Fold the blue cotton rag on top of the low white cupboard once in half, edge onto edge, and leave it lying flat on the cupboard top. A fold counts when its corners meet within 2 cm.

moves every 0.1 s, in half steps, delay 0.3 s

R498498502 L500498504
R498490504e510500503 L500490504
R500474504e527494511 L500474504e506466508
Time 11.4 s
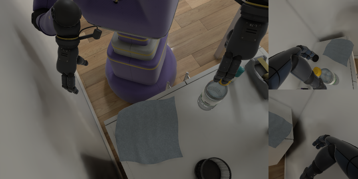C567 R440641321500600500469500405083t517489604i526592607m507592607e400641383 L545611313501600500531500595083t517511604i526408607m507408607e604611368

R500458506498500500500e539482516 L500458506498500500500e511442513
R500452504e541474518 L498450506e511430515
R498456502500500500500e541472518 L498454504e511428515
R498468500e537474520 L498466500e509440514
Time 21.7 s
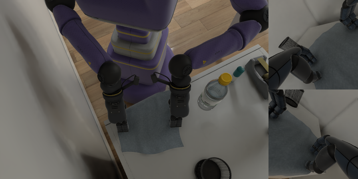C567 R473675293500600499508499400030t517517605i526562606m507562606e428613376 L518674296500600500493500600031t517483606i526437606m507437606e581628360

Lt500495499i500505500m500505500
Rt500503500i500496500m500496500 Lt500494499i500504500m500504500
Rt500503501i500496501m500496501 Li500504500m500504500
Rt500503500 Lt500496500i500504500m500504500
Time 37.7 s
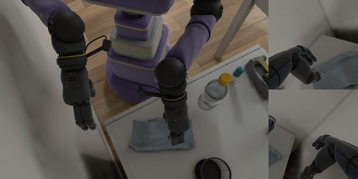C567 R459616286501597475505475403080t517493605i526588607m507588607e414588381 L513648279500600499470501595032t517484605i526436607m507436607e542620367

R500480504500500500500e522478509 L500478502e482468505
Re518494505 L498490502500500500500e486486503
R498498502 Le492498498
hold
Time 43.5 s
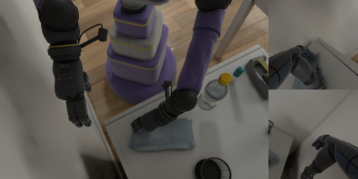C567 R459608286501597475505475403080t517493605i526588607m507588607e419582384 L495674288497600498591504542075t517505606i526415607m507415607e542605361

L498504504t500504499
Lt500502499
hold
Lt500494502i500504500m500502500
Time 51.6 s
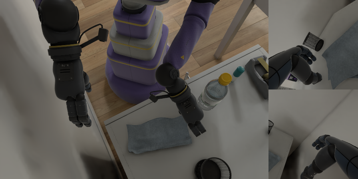C567 R459609286501597475505475403080t517493605i526588607m507588607e419582384 L534667287540591489461528588040t517488606i526432607m507432607e543618379

L444488507509516524500t500501500i500501500m500501500e510494491
L442494507511518525500e505494488
L440500507511518527500e496496492
L440508505511518527500e490498493
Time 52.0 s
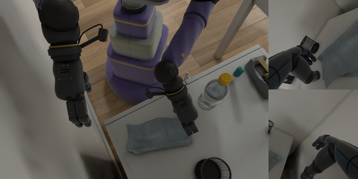C567 R459609286501597475505475403080t517493605i526588607m507588607e419582384 L525666288527596491466518592030t517481605i526436606m507436606e544618379

L442512505509516526500
L454512506509514520500
L468506506507510514500
L486502503
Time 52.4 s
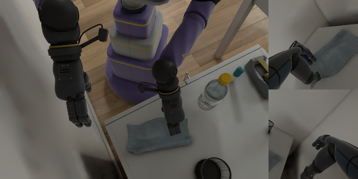C567 R459609286501597475505475403080t517493605i526588607m507588607e419582384 L512668289506600497477504597033t517484605i526435606m507435606e542617378

hold
hold
hold
L500508502e508496492
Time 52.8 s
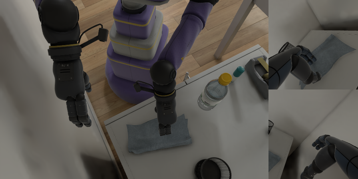C567 R459609286501597475505475403080t517493605i526588607m507588607e419582384 L508669289500600500481500598033t517484605i526435606m507435606e541617378

L502522502e511492487
L504524502e505492490
L500520502
L498512504
Li500499500m500499500
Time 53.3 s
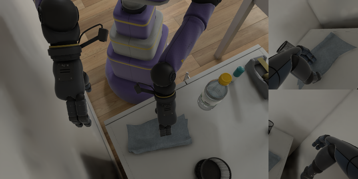C567 R459608286501597475505475403080t517493605i526588607m507588607e419582384 L508673289500600500481500598033t517484605i526435606m507435606e543616376

hold
hold
L500504504t500503500i500496501m500496501
L500504502t500505500i500493501m500493501
L500504500t500506500i500493501m500493501
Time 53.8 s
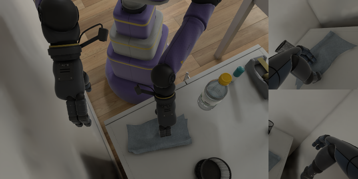C567 R459609286501597475505475403080t517493605i526588607m507588607e419582384 L508674289500600499481501598033t517484605i526436606m507436606e542616376

L502506500t500505500i500491500m500491500
L502506500i500492500m500492500
L502506500t500503500i500491500m500491500
L502504500t500503500
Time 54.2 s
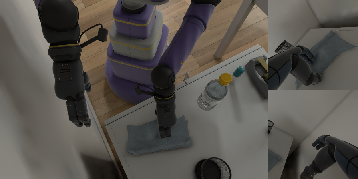C567 R459609286501597475505475403080t517493605i526588607m507588607e419582384 L508674288500600499481501598045t517490605i526429606m507429606e542616375

L502504500
hold
Li500499501m500499501
Li500500501m500500501
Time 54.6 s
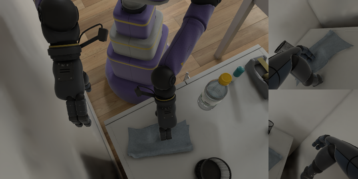C567 R459609286501597475505475403080t517493605i526588607m507588607e419582384 L508674287500600499481501598055t517493605i526423606m507423606e542615374

Li500501501m500501501
L500502506i500502500m500502500
L500486506i500502500m500502500
L500470504t500495500i500505500m500505500
L497472490500492500500i500511500m500511500
L497488478498484500500t500495500
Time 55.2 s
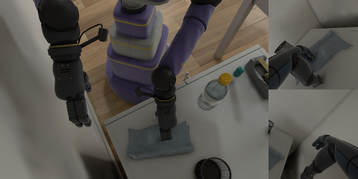C567 R459609286501597475505475403080t517493605i526588607m507588607e419582384 L508674287500600500481500598054t517494605i526424607m507424607e542615375

L495504478498484500500t500496500i500505499m500505499
L495512486498490500500t500496500i500503499m500503499
L498516496t500496500i500501500m500501500
L498518502498498500500t500495500i500505500m500503500
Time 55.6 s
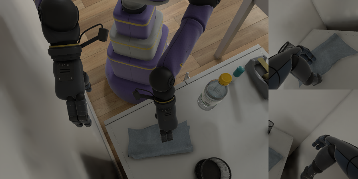C567 R459609286501597475505475403080t517493605i526588607m507588607e419582384 L508671283500600499472501596039t517488605i526434607m507434607e538614372

L500510504t500498500i500501500m500501500
Lt501494499i500505499m500502499
Lt501490499i500506499m500503500
Lt501493499i500504499m500502500
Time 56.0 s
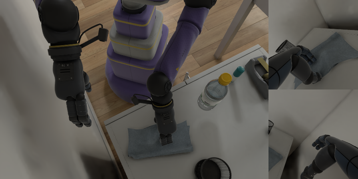C567 R459608287501597475505475403080t517493605i526588607m507588607e419582384 L507674282500600498470502595033t516485605i526436606m507436606e536613371

Lt501496500i500503500
Lm500500501
Lt500500501
Lt500501500i500501500
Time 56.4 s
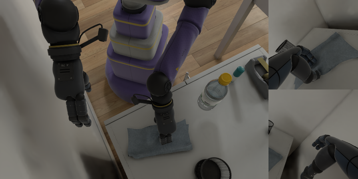C567 R459609286501597475505475403080t517493605i526588607m507588607e419582384 L507674282500600498470502595023t517479605i526440606m507440606e536613371

L502504502t500502500i500499500m500498500
L502504500t500505500i500495500m500495500
L502504500t500509501i500490501m500490501
L504504500t500507501i500493501m500493501
L504504500t501512500i500492500m500490500
L504504500t501510500i500496500
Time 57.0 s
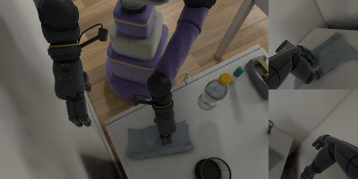C567 R459609286501597475505475403080t517493605i526588607m507588607e419582384 L508674281500600498470502595034t516483605i526434606m507434606e536612370

L502504500t501514500i500494500m500490500
L502504502t501512500m500491500
hold
Lt500506499
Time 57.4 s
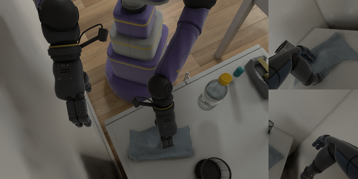C567 R459609286501597475505475403080t517493605i526588607m507588607e419582384 L508674280500600498470502595048t517491605i526427606m507427606e535611369

Lt500501500m500497500
Lt500490501i500506500m500503500
L500502506t501481500i500512499m500507500
L502490506t501472497i500518497m500510499
L502474504t501478497
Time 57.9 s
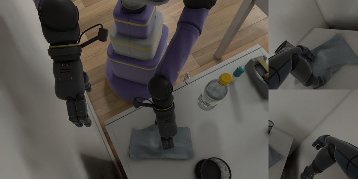C567 R459609286501597475505475403080t517493605i526588607m507588607e419582384 L508674280500600498470502595058t517498605i526424607m507424607e535611368

L498460506t499511500i500493500m500493500
L493452514t499516501i500493501m500493501e520502503
L487448525t499527501i500482501m500482501
L484444531t500522500i500482501m500482501
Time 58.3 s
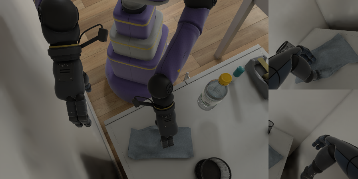C567 R459609286501597475505475403080t517493605i526588607m507588607e419582384 L508671280500600498470502595021t518474604i526437605m507437605e537612370

L476438541i500485500m500485500
L472430547
L473432549
L476438543
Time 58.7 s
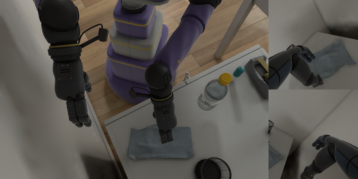C567 R459609286501597475505475403080t517493605i526588607m507588607e419582384 L505658286500600498470502595075t516505606i526415607m507415607e541614373

L482452531
L487470521
L493484512
hold
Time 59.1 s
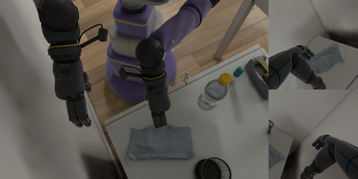C567 R459609286501597475505475403080t517493605i526588607m507588607e419582384 L500646295500600498470502595080t517507605i526412606m507412606e541616376

hold
L500498502
hold
hold
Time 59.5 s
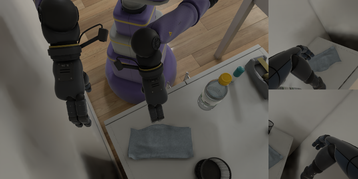C567 R459609286501597475505475403080t517493605i526588607m507588607e419582384 L499644296500600498470502595080t517507605i526412606m507412606e540617377

hold
hold
hold
hold
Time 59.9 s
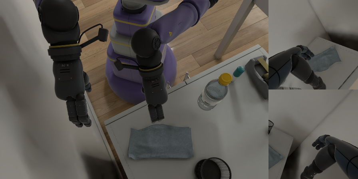C567 R459609286501597475505475403080t517493605i526588607m507588607e419582384 L499644296500600498470502595080t517507605i526412606m507412606e540617377

hold
hold
hold
hold
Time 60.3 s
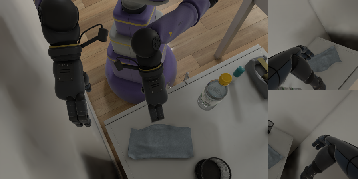C567 R459609286501597475505475403080t517493605i526588607m507588607e419582384 L499644296500600498470502595080t517507605i526412606m507412606e540617377

done
